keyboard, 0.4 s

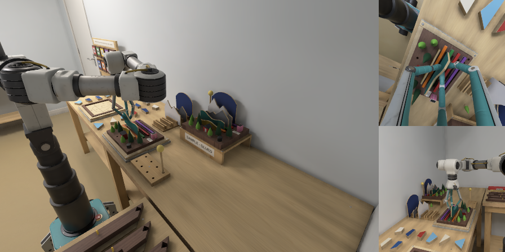R -339 447 917, 3 100 1, 77 -3 63, 9, tips 0 -7 199, 11 7 199, -11 7 199. Base. Camera 554, -1 48 88, 100 2 0

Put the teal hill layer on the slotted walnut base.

> d2 f4 s2 k1 l1 x9
